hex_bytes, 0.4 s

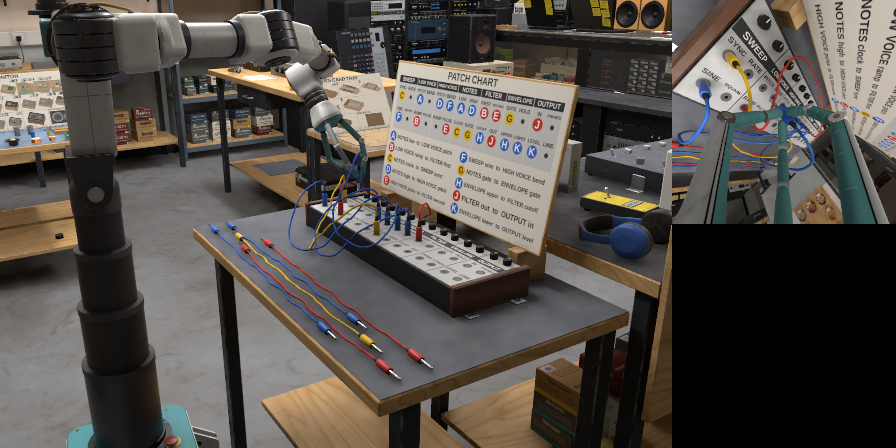R 44 448 1643, 46 78 -42, 61 -62 -50, 9, tips 0 -9 198, 11 4 199, -12 4 199. Base. Camera 607, -1 34 94, 100 2 0

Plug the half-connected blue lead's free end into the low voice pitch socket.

80D7A187D7E780C807FFF800800800800800800800800800800800800
